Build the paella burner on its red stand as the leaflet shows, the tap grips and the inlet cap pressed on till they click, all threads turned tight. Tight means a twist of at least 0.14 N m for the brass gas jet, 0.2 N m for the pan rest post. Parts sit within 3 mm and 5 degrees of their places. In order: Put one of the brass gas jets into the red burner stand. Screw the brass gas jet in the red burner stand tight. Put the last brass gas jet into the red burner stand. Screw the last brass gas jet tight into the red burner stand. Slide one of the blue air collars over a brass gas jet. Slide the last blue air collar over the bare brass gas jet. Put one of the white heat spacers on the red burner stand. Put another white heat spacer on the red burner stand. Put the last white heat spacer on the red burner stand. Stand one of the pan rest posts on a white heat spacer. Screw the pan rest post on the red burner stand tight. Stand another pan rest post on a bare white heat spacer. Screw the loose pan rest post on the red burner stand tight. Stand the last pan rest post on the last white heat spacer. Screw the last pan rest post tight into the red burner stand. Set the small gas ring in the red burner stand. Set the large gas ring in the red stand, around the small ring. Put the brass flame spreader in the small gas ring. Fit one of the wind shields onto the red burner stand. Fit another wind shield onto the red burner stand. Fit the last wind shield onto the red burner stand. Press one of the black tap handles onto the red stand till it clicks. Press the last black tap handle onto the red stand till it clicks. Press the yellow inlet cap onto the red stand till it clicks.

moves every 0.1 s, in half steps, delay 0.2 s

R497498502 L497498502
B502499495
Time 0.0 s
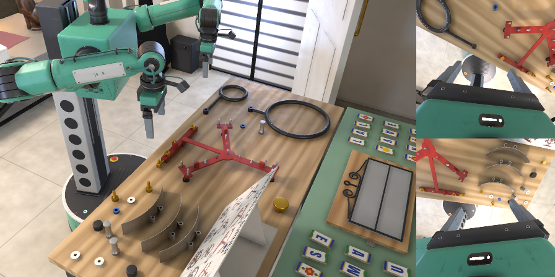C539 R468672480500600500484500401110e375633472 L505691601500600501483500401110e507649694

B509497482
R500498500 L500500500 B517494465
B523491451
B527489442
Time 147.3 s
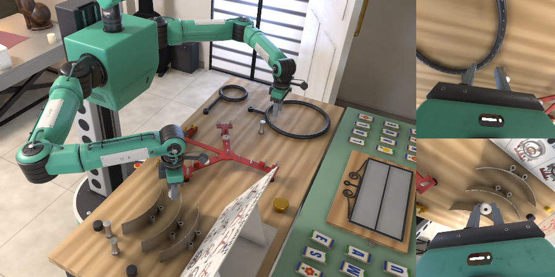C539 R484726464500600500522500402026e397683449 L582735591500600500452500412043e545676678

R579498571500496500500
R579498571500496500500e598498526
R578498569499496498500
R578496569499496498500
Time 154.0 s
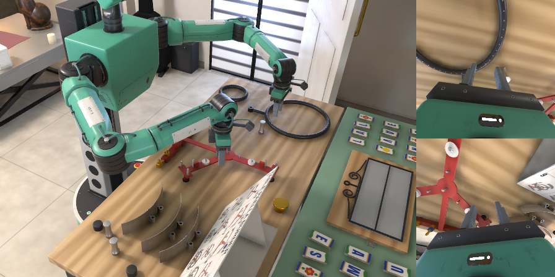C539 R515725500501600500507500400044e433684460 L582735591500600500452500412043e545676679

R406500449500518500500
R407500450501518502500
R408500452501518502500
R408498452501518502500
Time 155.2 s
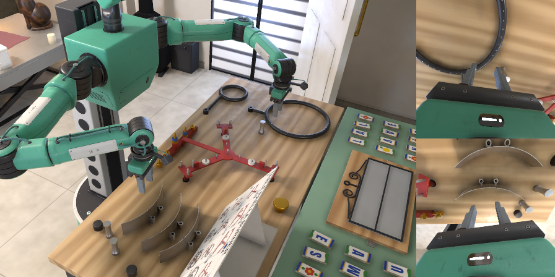C539 R452725466501600500464500407044e357679453 L582735591500600500452500412043e545676678

R437534468500514500500
R463538482498510501500
R488534495
R498520501500502500500
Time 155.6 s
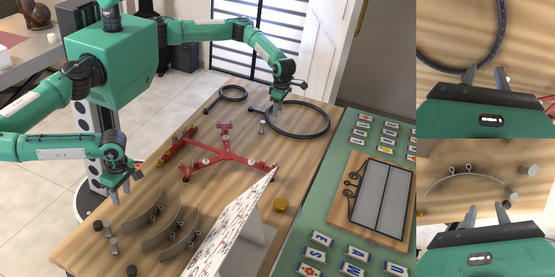C539 R437730458501600500454501411044e344675458 L582735591500600500452500412043e545676678

hold
hold
hold
hold
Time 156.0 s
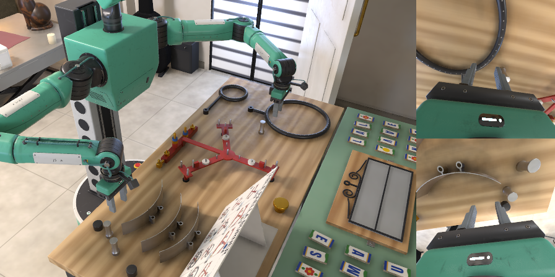C539 R436736457500600500452500412044e343675459 L582735591500600500452500412043e545676678

R501498502
R502498504
R503498505
hold
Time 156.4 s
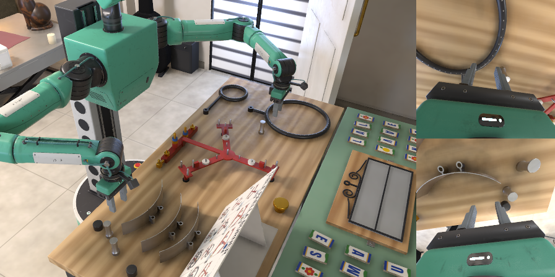C539 R436736457500600500452500412044e343675459 L582735591500600500452500412043e545676678

hold
hold
B503496500
B509485500
B517472501
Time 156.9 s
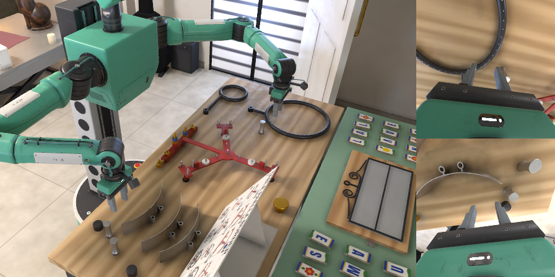C539 R436735457500600500452500412044e344675458 L582735591500600500452500412043e545676677

B524463501
B527458500
B527459500
B522466501
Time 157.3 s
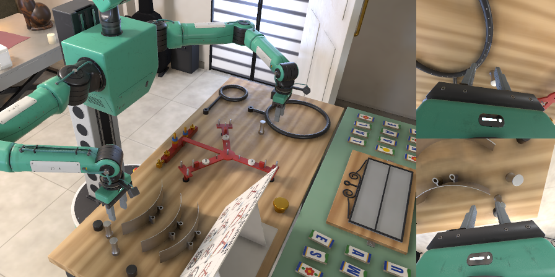C539 R438735445500600500452500412044e345675446 L583735579500600500452500412043e546676665

B514477500
B506489500
hold
hold
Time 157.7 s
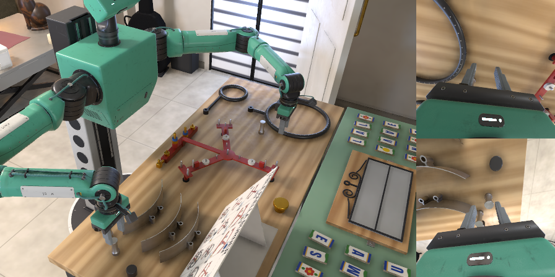C539 R439736426500600501452501412044e346675428 L584736560500600500452500412043e547676648

hold
R501502497
hold
hold
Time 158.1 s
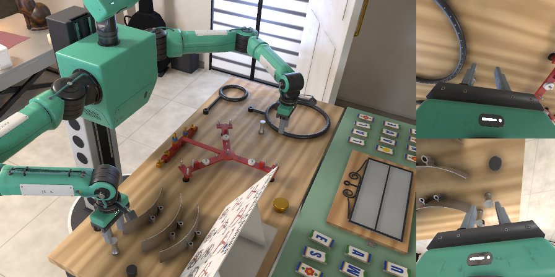C539 R439735427500600500452500412044e346675427 L584735561500600500452500412043e547676648

hold
hold
hold
R495520498 L483488523
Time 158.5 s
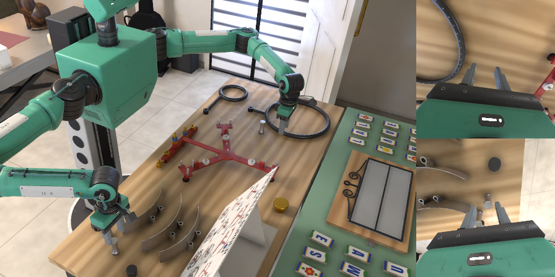C539 R439735426500600500452500412044e346675427 L584735560500600500452500412043e547676648

R491542496 L464478547
R491550500 L449470566
R495552503 L442468577
R499546503 L442484577
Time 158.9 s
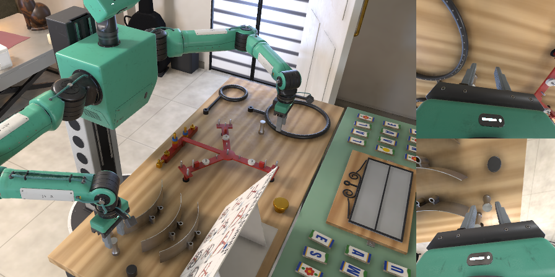C539 R438740426500600500452500412044e346675427 L580733565500600500452500412043e546675654

R499538503 L448506567
R500526500 L467528540
R500518500 L488538516
R500510500 L497526504
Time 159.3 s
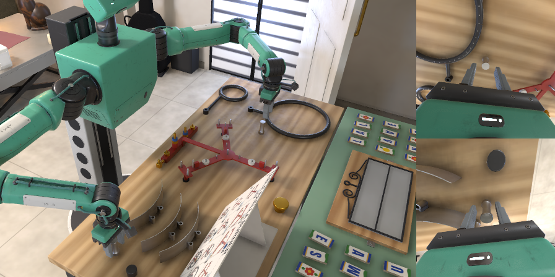C539 R438751426500600500452500412044e347677427 L568730581501600499452500412043e539675671

R498502501
hold
hold
hold
